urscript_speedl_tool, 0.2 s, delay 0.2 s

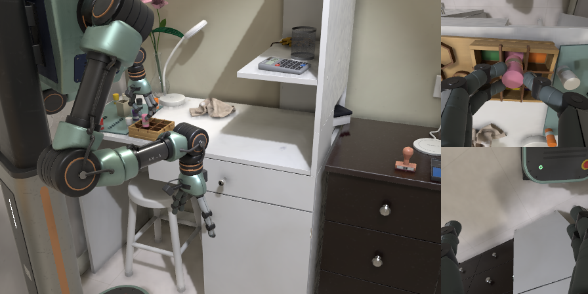R -85 699 1028, 0 100 0, -64 0 77, 126, tips 0 -75 146, 12 74 147, -12 74 147. L -293 618 1594, 6 99 11, -90 0 43, 18, tips 0 18 145, 12 -17 146, -12 -17 146. Base. Camera 1462, -1 43 90, 100 2 0

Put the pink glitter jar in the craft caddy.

speedl(in_tool([0.000, 0.000, 0.000, 0.00, 0.00, 0.00]), a=5) # right
rq_move(0) # right
set_thumb([0.000, 0.000, 0.000]) # right
set_index([0.000, 0.000, 0.000]) # right
set_middle([0.000, 0.000, 0.000]) # right
speedl(in_tool([0.006, 0.000, 0.032, 0.00, 0.00, 0.00]), a=5) # left
rq_move(248) # left
set_thumb([0.000, 0.000, 0.000]) # left
set_index([0.000, 0.000, 0.000]) # left
set_middle([0.000, 0.000, 0.000]) # left
set_base([0.000, 0.000, 0.00])
